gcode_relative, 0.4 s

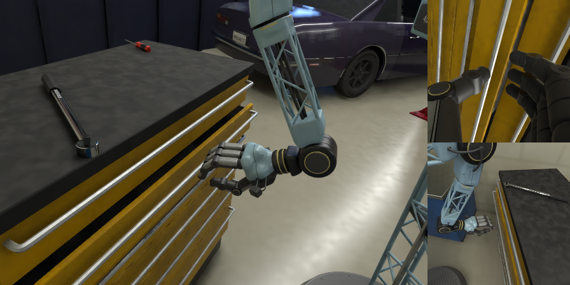R 616 37 941, 86 -21 -47, 49 4 87, 26, tips 0 -25 175, 30 24 178, 0 24 178, -30 24 178. Camera 590 754 1441, 4 -87 -49, -99 -9 8

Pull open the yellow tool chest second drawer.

G91 G1 X16.3 Y-27.5 Z-29.2 A4.7 B-6.0 C-9.2 S29.6
